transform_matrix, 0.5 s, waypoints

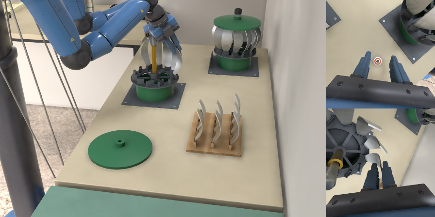R 507 104 197, 44 17 -88, 82 32 47, 13. L 461 325 102, 25 -44 -86, -87 -50 1, 46. Base. Camera 424 -1307 750, 2 87 -50, 100 -3 -1
right matrix: -0.364 0.820 0.441 0.507 0.931 0.320 0.174 0.104 0.001 0.474 -0.881 0.197; gripper: 0.013
left matrix: 0.432 -0.868 0.245 0.461 -0.749 -0.496 -0.439 0.325 0.502 0.006 -0.865 0.102; gripper: 0.046
base: 0.000 0.000 0.000

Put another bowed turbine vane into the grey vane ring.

right matrix: -0.354 0.823 0.443 0.502 0.935 0.311 0.169 0.096 0.001 0.475 -0.880 0.207
left matrix: 0.431 -0.868 0.246 0.461 -0.749 -0.496 -0.438 0.325 0.502 0.005 -0.865 0.102
